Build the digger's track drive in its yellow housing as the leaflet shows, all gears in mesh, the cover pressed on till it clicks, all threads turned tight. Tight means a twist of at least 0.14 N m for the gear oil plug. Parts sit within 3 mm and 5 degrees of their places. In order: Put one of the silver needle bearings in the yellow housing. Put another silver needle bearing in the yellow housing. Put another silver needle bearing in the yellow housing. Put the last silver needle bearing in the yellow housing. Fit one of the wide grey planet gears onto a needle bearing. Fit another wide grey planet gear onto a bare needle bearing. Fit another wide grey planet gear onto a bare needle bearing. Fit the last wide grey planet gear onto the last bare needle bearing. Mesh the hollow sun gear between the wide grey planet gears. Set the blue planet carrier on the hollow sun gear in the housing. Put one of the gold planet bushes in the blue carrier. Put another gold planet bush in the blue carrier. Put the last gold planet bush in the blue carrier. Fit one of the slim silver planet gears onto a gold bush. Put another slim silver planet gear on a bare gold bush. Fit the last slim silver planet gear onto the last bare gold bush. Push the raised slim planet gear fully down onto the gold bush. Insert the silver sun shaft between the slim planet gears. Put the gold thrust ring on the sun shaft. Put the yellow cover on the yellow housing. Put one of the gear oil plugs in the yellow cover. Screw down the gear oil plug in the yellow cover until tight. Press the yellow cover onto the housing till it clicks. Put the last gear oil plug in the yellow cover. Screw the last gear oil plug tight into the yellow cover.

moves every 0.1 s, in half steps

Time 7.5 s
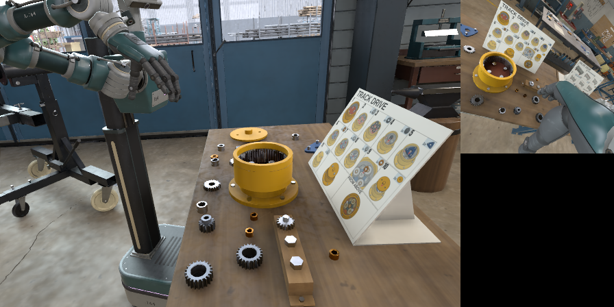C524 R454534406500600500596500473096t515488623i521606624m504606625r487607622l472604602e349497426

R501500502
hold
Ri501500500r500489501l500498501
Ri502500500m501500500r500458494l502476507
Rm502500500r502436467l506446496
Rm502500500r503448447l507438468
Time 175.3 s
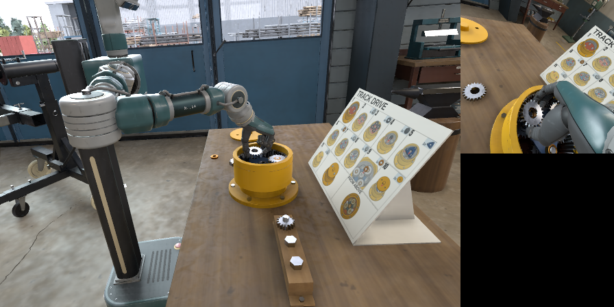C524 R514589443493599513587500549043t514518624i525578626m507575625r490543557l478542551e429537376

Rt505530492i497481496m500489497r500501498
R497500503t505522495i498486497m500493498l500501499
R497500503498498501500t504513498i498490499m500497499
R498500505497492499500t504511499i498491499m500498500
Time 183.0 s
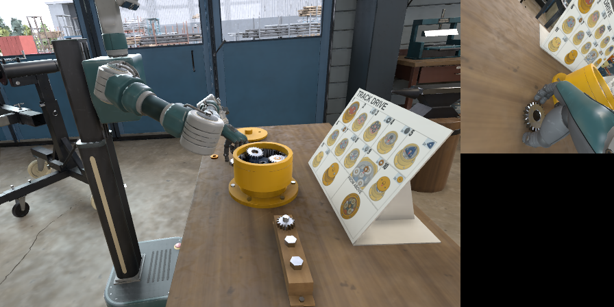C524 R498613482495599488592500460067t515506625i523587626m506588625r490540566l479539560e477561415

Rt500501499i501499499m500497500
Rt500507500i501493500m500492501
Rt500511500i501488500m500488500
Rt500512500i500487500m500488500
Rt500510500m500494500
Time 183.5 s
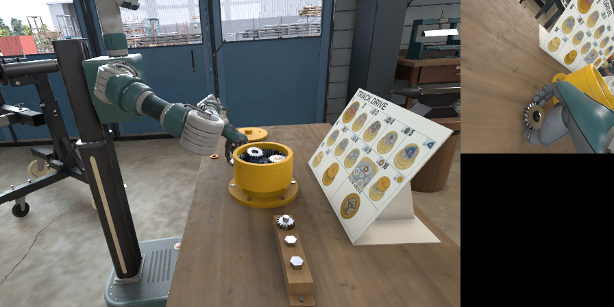C524 R499613482495599487592499460052t515513625i524581626m506579626r490540566l479539560e477561415

Rt500509499i499498500m500495499r500500499l500500499
Rt502530493i499492499m499484495r500500497l500500498
Rt505547483i498482496m499475490l501500497
R496500502t505550480i498478495m499472489r500500497
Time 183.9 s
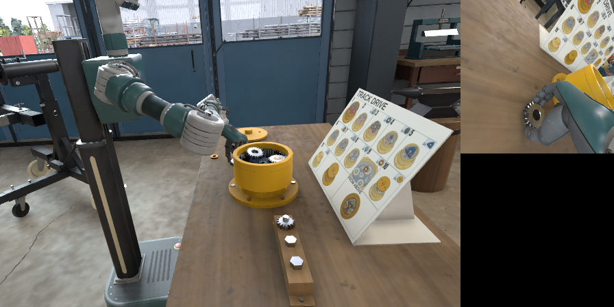C524 R499613482495599488592499460046t516517624i523578625m505579625r490540564l478539558e477561415

R496476502t505551478i498472493m500468488r500500497l501501497e510470498
R497446499r500500497e518438496
R500414491t504549478i498473493r500500497l501500498e519402488
R503396481t503545482i498478495m500474491r500500497l500500498e508386479
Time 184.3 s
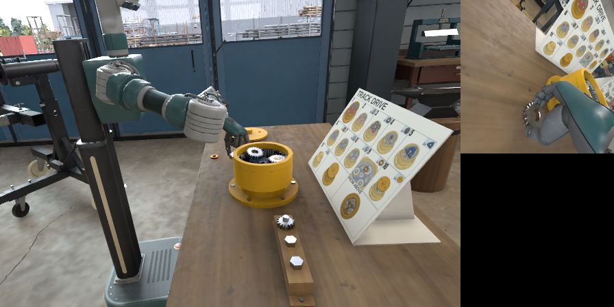C524 R499604481495599488592500460044t516517625i524576625m506577625r490540561l479540555e480550414

R506392464t502539487i498483496m500479493l500500498e489378461
R511398449t501531491i498488497m500483495r500501497l500500498e466382447
R515414430t500522495i498492499m500486497l500501498e442408427
R520432415500498500500t499515498i499496500m500490498r500501497l500501498e423452414
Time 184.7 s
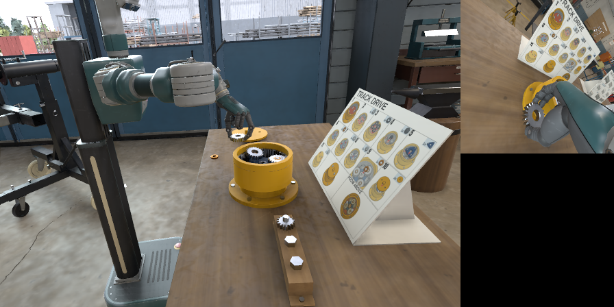C524 R501584471495599487592500461045t515517624i524576625m506577626r490541558l479540553e474527404

R523454403t499513498e412486414
R524474396500500500500t500520496i499492499m500486496r499501499l500501499
R525490393500500500500t502532492i498487498m500481494r499502500
R525502393t504545484i497480495m500474491
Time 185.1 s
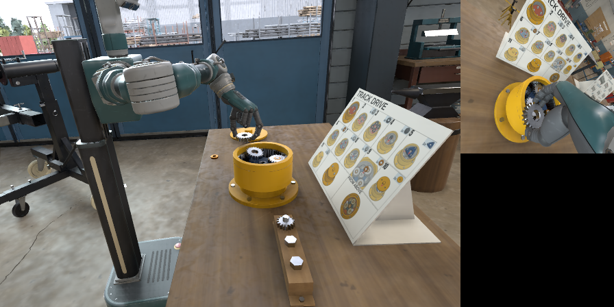C524 R507578449495599487592500461047t515516624i524577626m506578626r490542556l478541551e454527387

R526514395500498500500t505552478i497476493m499471488
R526524404i497476493m499471488
R519532428t505550479i497477494m499472489
R509534457t504545483i498480495m500475491r500500499
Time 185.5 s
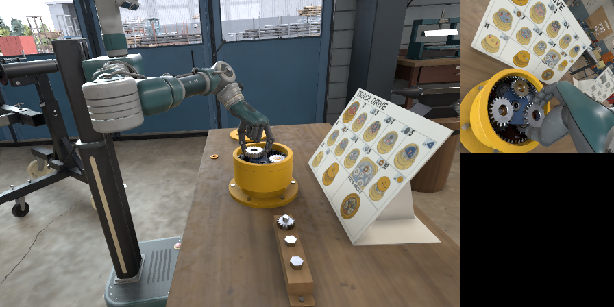C524 R512582429494599487593500462044t515517624i524576625m506577626r490543556l478541551e439531379

R503522481t503538488i498484497m500479493
Rt502530492i499488498m500482495
Rt501522495i499492498m500486496r500501499
Rt500515497i499495499m501490497
